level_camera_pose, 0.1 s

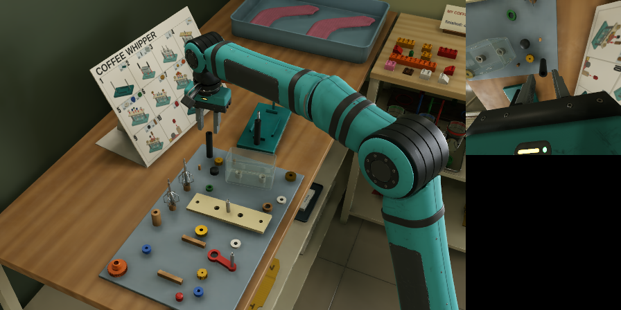R -60 867 1084, 0 100 0, -95 0 32, 34. Camera 980, 0 67 75, 100 -1 0
R485717521500600500405500532034

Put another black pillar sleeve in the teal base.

R485724521
